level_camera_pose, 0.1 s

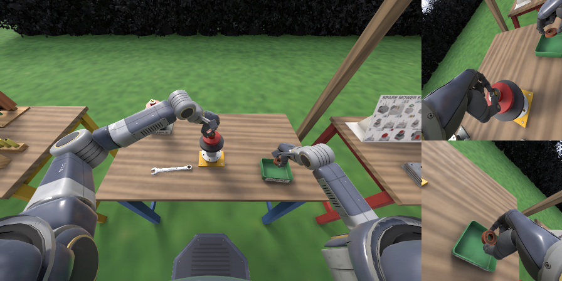R 319 568 352, 0 100 0, 11 0 99, 21, tips 14 21 124, 14 69 125, 6 45 63, -10 43 56, -22 41 51. L 0 464 428, 0 100 0, -66 0 -75, 5, tips 22 -33 107, 18 -61 109, 7 -44 64, -10 -41 57, -21 -40 52. Base. Head 0 50. Camera 1473, 0 77 64, 100 0 0
R580642338500600500511500599021t500500500i500500500m500500500r500500500l500500500 L500616357500600500434500425005t500500500i500500500m500500500r500500500l500500500 B500500500 E500500

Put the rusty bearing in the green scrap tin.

R580642338500600500511500599006t502526493i505474491 L501617357500600500420500440000t499475483i506526480m500499499r499499499l500499499
